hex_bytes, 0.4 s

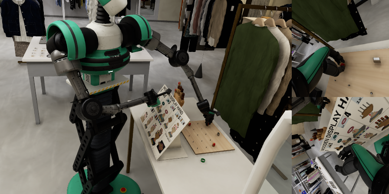R 113 661 1256, -13 -4 99, 44 90 10, 28, tips 15 25 124, 21 69 125, 4 68 125, -12 69 122, -28 71 109. L 521 903 1344, 5 100 5, -68 7 -73, 7, tips 15 -35 124, 24 -57 125, 6 -58 125, -10 -41 62, -21 -39 56. Base. Camera 937, 5 48 88, 100 -10 0

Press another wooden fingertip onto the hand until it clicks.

800800800800800800B4A8008008008008008008008008008008008008008008008037FC7E0800800800FFF8008008008008008008008008008057F57D97F88067E9800800800
